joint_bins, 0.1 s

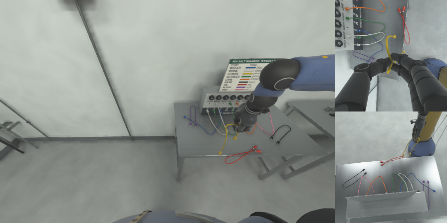R joints 129 64 -125 145 -84 -11 -12, 543 -406 1261, 31 -19 -93, -95 0 -31, 0, tips 0 -9 176, 15 7 179, -15 8 177. Torso joints 927. Base. Camera 138 -10 1748, 73 -1 -68, -1 -100 -1

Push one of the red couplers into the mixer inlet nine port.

133 131 122 124 131 129 114 0 128 128 128 128 128 128 128 128 128 127 128 128 128
